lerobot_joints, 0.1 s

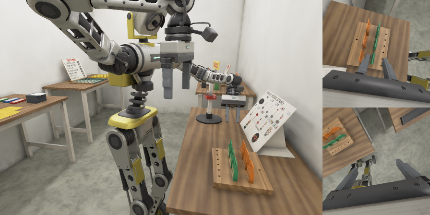R joints -11 123 24 115 123 -85 34, 348 -319 1166, 0 0 -100, 0 -100 0, 110. L joints 45 50 -55 105 82 -66 -35, 446 136 929, 13 -54 -83, -97 -24 0, 36. Torso joints 472. Base. Camera 541 -782 1277, -44 84 -31, 89 46 -1
{"right_j1.pos": -11.2, "right_j2.pos": 122.9, "right_j3.pos": 24.3, "right_j4.pos": 115.4, "right_j5.pos": 123.4, "right_j6.pos": -85.2, "right_j7.pos": 34.4, "right_grip.pos": 100, "left_j1.pos": 44.9, "left_j2.pos": 49.9, "left_j3.pos": -55.0, "left_j4.pos": 104.6, "left_j5.pos": 81.9, "left_j6.pos": -65.8, "left_j7.pos": -34.7, "left_grip.pos": 32, "t1.pos": 471.9, "forward.pos": 0.0, "left.pos": 0.0, "turn_left.pos": 0.0}

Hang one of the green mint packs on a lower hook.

{"right_j1.pos": -11.2, "right_j2.pos": 122.9, "right_j3.pos": 24.3, "right_j4.pos": 115.4, "right_j5.pos": 123.4, "right_j6.pos": -85.2, "right_j7.pos": 34.4, "right_grip.pos": 100, "left_j1.pos": 44.0, "left_j2.pos": 42.3, "left_j3.pos": -58.8, "left_j4.pos": 98.3, "left_j5.pos": 74.9, "left_j6.pos": -63.5, "left_j7.pos": -33.5, "left_grip.pos": 32, "t1.pos": 471.9, "forward.pos": -0.1, "left.pos": 0.0, "turn_left.pos": 0.0}
